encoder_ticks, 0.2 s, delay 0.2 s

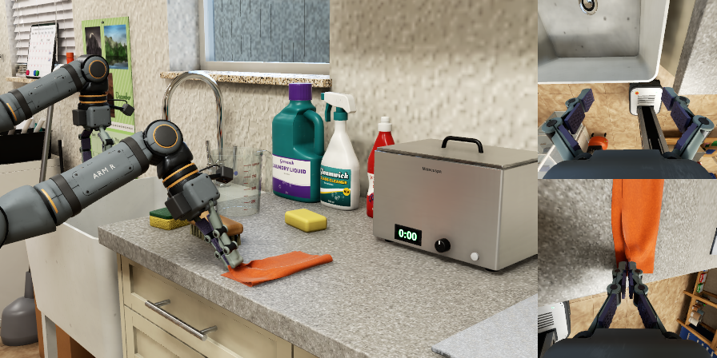R joints 27 5 84 -23 -92 -12, 608 -360 938, 27 -48 -83, 3 -86 50, 2. L joints 54 0 59 0 -113 0, 641 216 1012, 0 0 -100, 0 -100 0, 106. Torso joints 772. Camera 12 -1187 1287, 62 75 -21, 77 -64 -1
2353,2109,3005,1784,1002,1907,2,2664,2048,2717,2047,764,2049,106,772

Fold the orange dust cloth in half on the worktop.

2359,2106,3018,1780,984,1899,25,2664,2048,2717,2048,764,2049,106,772
